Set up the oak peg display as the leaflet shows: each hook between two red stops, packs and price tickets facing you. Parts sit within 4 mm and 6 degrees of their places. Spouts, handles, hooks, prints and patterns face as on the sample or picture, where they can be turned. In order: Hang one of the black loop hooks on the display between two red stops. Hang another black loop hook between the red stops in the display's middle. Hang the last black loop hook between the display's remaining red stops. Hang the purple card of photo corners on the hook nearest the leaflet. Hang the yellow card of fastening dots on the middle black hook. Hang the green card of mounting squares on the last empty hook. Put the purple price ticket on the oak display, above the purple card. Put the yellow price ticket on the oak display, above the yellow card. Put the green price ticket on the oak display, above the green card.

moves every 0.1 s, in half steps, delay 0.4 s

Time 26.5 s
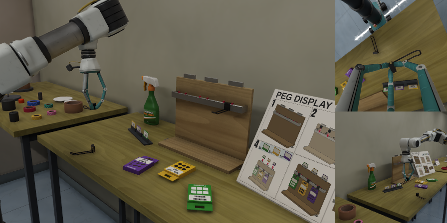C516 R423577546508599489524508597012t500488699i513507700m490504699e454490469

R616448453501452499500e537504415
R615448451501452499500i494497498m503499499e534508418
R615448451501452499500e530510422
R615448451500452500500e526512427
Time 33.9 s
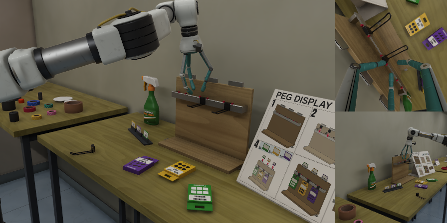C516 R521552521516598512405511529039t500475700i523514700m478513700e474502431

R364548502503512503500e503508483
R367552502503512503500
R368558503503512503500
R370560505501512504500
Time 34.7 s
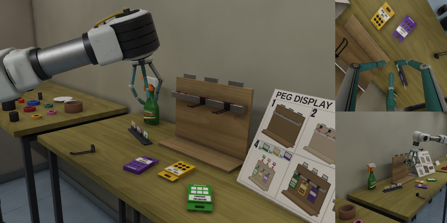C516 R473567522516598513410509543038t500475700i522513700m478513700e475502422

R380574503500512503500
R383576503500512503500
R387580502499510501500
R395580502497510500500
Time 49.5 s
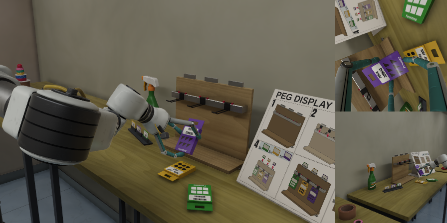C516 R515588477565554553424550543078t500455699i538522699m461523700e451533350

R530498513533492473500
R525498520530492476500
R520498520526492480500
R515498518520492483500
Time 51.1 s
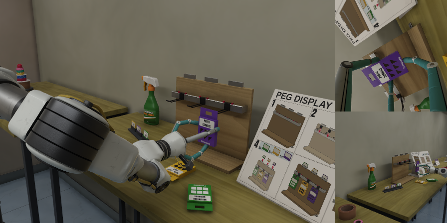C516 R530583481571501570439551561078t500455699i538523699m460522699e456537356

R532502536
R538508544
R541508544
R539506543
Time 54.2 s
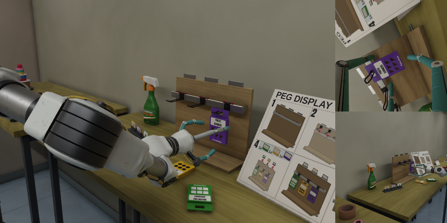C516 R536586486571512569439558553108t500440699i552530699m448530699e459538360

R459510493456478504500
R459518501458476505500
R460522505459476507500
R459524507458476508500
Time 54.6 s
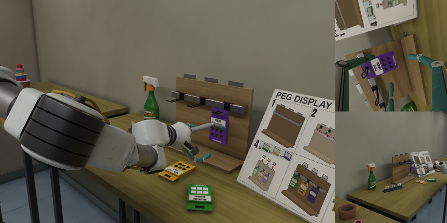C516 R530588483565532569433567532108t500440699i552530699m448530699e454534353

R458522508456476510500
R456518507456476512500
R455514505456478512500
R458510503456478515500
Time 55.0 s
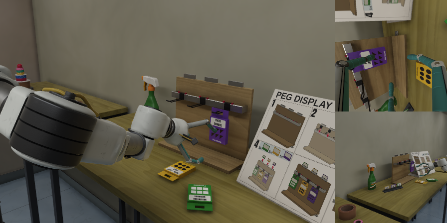C516 R524592483556548568428569509108t500440699i552530699m448530699e453534352

R460508503456480515500
R466508503455480517500
R470508504455480517500
R477510506456480518500
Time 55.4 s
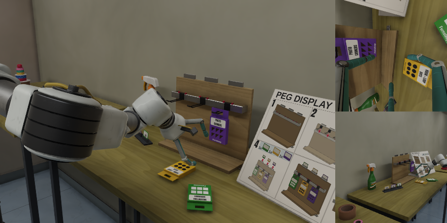C516 R517596483544567560425564483108t500440699i552530699m448530699e455532355

R483512506457482517500
R490512507459482518500
R493514507459480518500e540450587
R497512508460480520500e540452592
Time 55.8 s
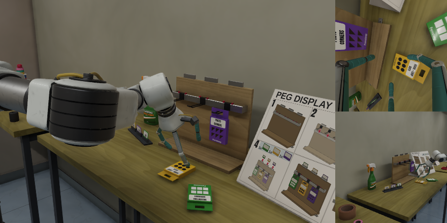C516 R511599483530584545423549460108t500440699i552530699m448530699e461529362

R499510507462482518500e535454592
R499508507466484517500e529474584
R499510504470486515500e524484575
R500506506476488513500e518488564
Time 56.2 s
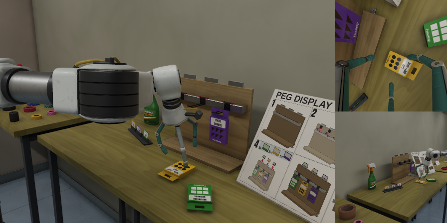C516 R509603483515596524425527440108t500440699i552530699m448530699e470521379

R499506504480490511500
R497508503486492508500
R497510500491494506500
R497508500
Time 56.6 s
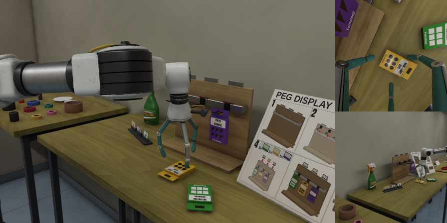C516 R509605483504600507429508430108t500440699i552530699m448530699e475517392

hold
hold
hold
R497510500
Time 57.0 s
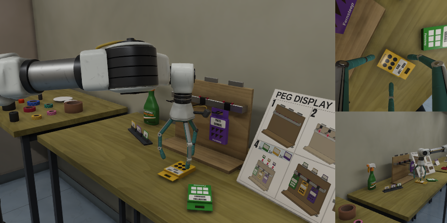C516 R509607482500600501432500427108t500440699i552530699m448530699e476517397

R497524500
R497538500
R499542501t500503500i497498500m503498500
R497534500t500508500i492496500m508495500
R497520500t500512500i489494500m511493500
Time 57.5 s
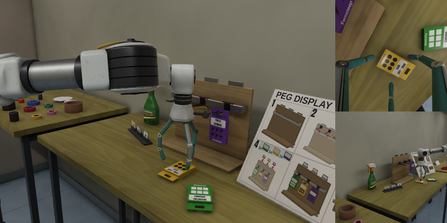C516 R509608482500600500432500427108t500440699i552530699m448530699e476518398

R496510501t500512500i489494500m511494500
Rt500512500i489494500m510494500
Rt500504500i495497500m505497500
Rt500505499i492495499m508495499
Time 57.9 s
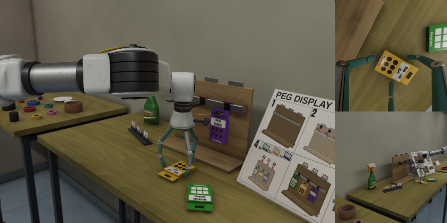C516 R509615482500600500432500427097t500445699i547527699m453527699e477520399

hold
Rm507496499
hold
R497496500i492497500
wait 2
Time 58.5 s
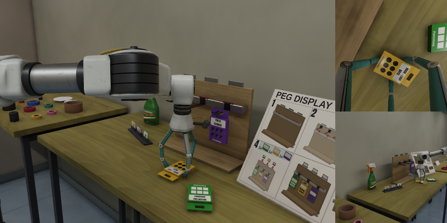C516 R509616482500600500432500427078t500455699i540523700m461522699e477521399

R499496499
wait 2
R497496500
hold
Ri493495499m508497500
hold
R497490500500502500500
R497478500503506500500
R497470500508514500500
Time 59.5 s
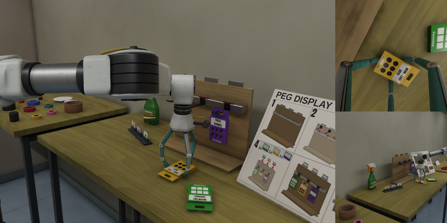C516 R509616482500600500432500427078t500455699i540523700m461522699e477521399

R497472497514524500500
R496478496518532502500
R496482493523536503500e486504449
R497482494525538506500
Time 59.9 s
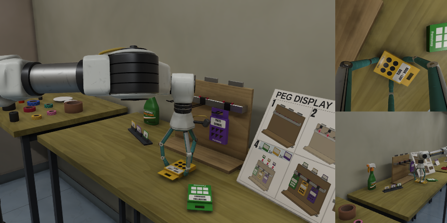C516 R509613482500600502429501429078t500455699i540522700m461523700e476520397

R496482496527540507500t500504500i492497499
R496480496527540507500
R496480496525540509500
R496480496527540510500
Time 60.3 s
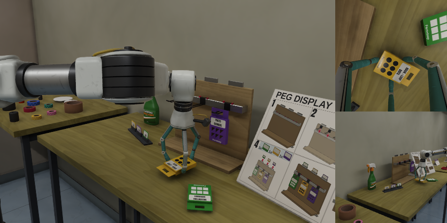C516 R509611482500599512419507442078t500455699i540522700m461523700e475520391

R494478497525540511500
R494478497527538513500
R494476500527538513500
R494476500528538514500
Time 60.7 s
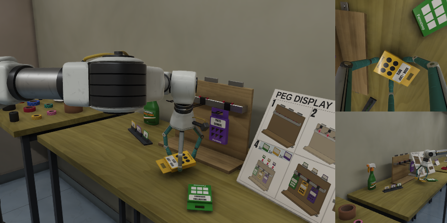C516 R509607483500596529406510467078t500455699i540523700m461523700e471523379

R493474501527538516500
R491474503527536516500
R490472507527536516500
R490472510528538514500
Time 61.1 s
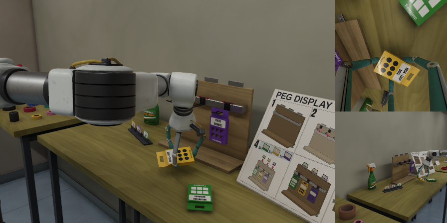C516 R508603483502590543401506491078t500455699i540523700m461523700e466525370

R487474513527538516500
R486476517525538514500
R484480521525538514500
R483480523527538513500
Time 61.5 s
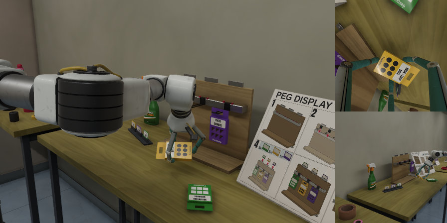C516 R508599485505582556401497513078t500455699i540523700m461523700e462527363

R484482521527540513500
R484482518525540511500
R483480517525540511500
R482478513527538513500
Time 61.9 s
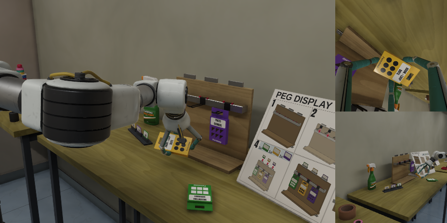C516 R507595488511575565406487531078t500455699i540523700m461523700e459528360

R482478510528538514500
R484478507528538514500
R484480507530538513500
R487480507531536514500
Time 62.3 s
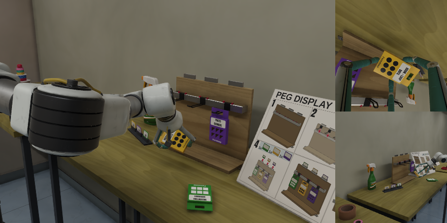C516 R505592492523565572418473551078t500455699i540523700m461523700e456531355

R487482507531534514500
R490482507532532516500
R491486508534532514500
R494486508535532516500
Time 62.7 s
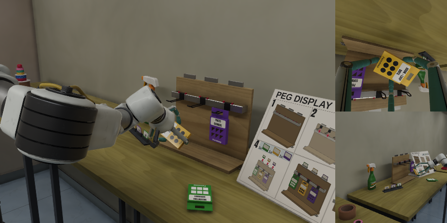C516 R504588493535555576434458562078t500455699i540523700m461523700e453532352

R496488510537530514500
R500490511538528516500
R501492513538526516500
R501494513539526517500
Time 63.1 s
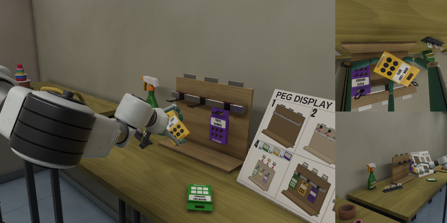C516 R504585494546545577450441564078t500455699i540523700m461523700e453534352

R501494513539524517500e518506521
R503496511541522516500e517508523
R503496511541522516500
R503500511541520516500
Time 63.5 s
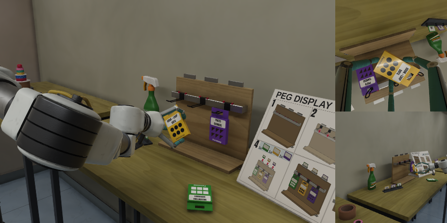C516 R505584496555533577466424556078t500455699i540523700m461523700e455536355

R501500510542518517500
R501500510542518517500
R501500510541516516500
R501500510538514513500
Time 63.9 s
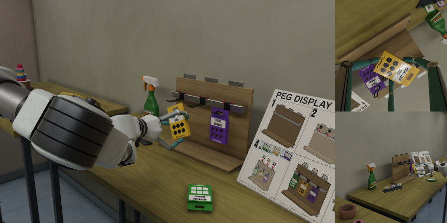C516 R507583497561522576479412542078t500455699i540523700m461523700e458537358

R503498509534512512500
R501498507530508510500
R499500504525506509500
R500500506520504506500
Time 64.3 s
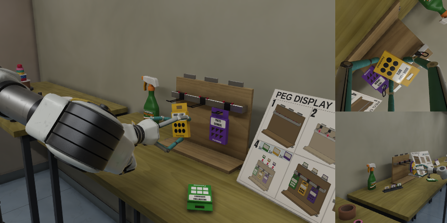C516 R508583499567510573491403521078t500455699i540523700m461523700e461540363

R504498510513504504500i492497499m507496499
R507498510
hold
hold
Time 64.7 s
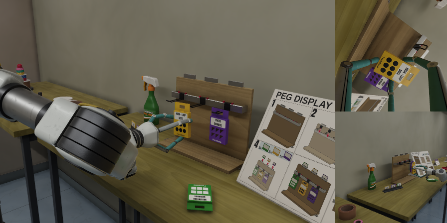C516 R509583500571501571498400503078t500455699i540523700m461523700e464545368

hold
hold
R507496513501500499500e507496510
R518496524501502499500
